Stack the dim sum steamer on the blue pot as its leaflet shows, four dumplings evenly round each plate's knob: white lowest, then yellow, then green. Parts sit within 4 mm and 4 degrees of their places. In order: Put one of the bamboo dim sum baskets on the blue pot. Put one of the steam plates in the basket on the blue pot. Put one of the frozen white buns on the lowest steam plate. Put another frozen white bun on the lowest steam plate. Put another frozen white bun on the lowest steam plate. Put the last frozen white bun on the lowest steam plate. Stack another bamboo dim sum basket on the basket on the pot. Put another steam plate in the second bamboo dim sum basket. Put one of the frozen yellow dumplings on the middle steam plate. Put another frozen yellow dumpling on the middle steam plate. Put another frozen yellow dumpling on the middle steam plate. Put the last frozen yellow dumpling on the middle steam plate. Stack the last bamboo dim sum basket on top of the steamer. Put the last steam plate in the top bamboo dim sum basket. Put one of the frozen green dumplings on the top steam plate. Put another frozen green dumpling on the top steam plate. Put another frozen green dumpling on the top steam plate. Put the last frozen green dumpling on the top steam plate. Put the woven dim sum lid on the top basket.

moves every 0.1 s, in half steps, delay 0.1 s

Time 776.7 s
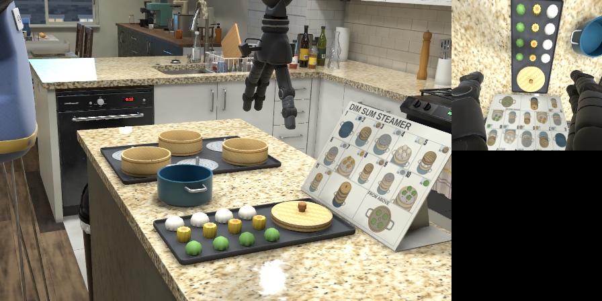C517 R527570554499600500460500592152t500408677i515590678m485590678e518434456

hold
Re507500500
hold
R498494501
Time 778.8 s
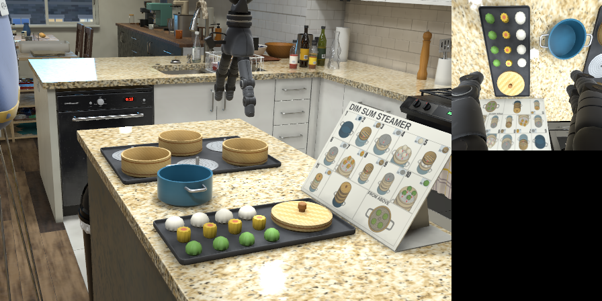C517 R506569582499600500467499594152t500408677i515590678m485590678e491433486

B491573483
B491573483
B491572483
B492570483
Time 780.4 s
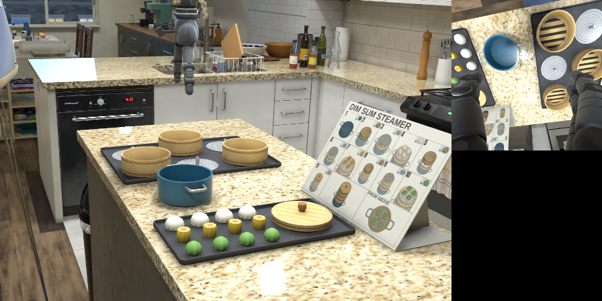C517 R472569639499600500481500598152t500408677i515590678m485590678e443433545

hold
Rt500499499i500501499m500501499
Rt500493496i500507496m500507496
Rt500483489i500517490m500517490
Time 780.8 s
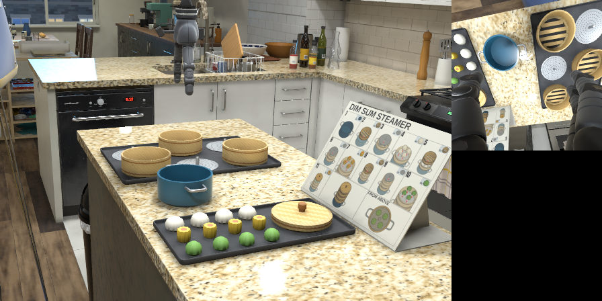C517 R472570639499600500482499598152t500408676i515590678m485590678e443433546

Rt500476483i500524485m500524485
Rt500480484i500521486m500521486
Rt500489490
hold
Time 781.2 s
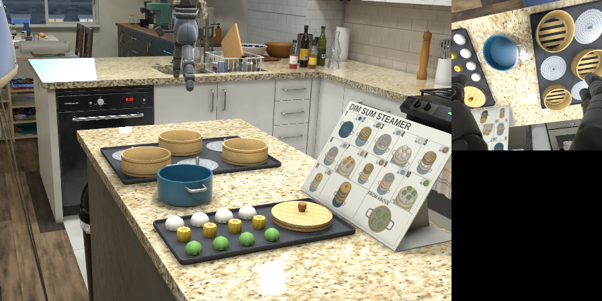C517 R472569639499600500481500598152t500385661i515613664m485613664e443433546

hold
hold
R496496486500490500500t500507507i500493504m500493504e500522472
R496500465500480500500t500512511i500487508m500487508e498538450
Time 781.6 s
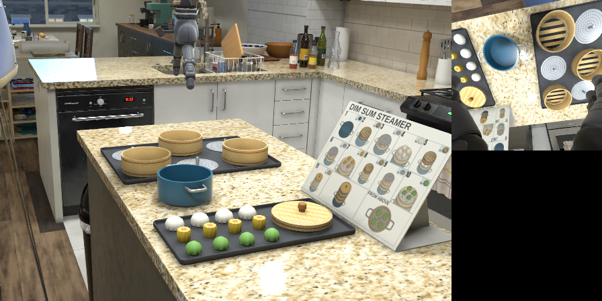C517 R472569639499600500481499598152t500381656i515618660m485618660e443433546

R497518448500470500500t500512510i500488508m500488508e499552438
R497540444499464498500t500513510i500490507m500490507e503568438
R496552446499462498500t500506504e502562448
R496552454500462500500t500506504i500495504m500495504
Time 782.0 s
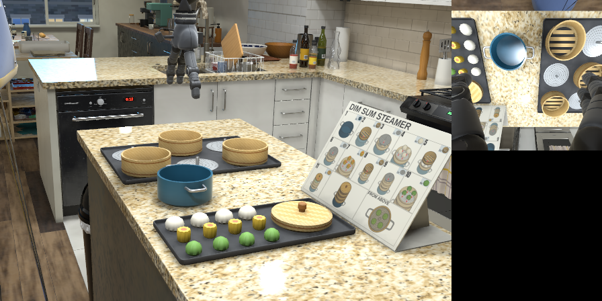C517 R472574629500600500462499592152t500394668i515605669m485605669e443442534

R497552460498460501500t500503501i500499500m500499500e500542468
R497554463499460498500t500508504i500496502m500496502e501564458
R497556463499460498500t500501501i500497502m500497502e500562461
R497560460499462498500t500505502i500494503m500494503
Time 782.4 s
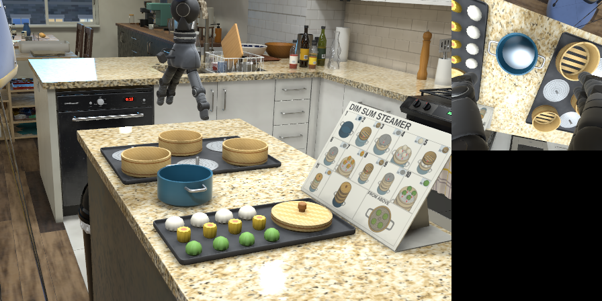C517 R473585620499600500437499577152t500401672i515601672m485601672e443453526

R497562467499464498500t500513505i500488505m500488505e501552474
R497562474499466498500t500497499i500501500m500501500e503568473
R497554483500474500500e503562477
R498540492500482500500t500491496i500506498m500506498
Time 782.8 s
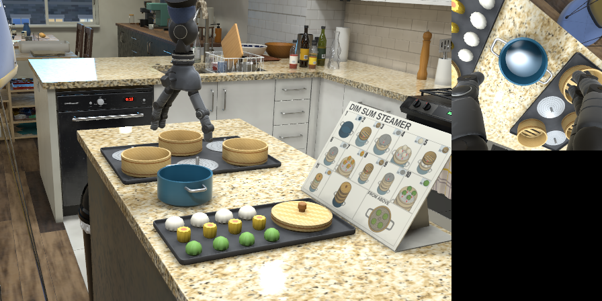C517 R473599612500600500418500557152t500409676i515593676m485593676e444464520

R497518499
R495504503499498498500
R497496502
hold
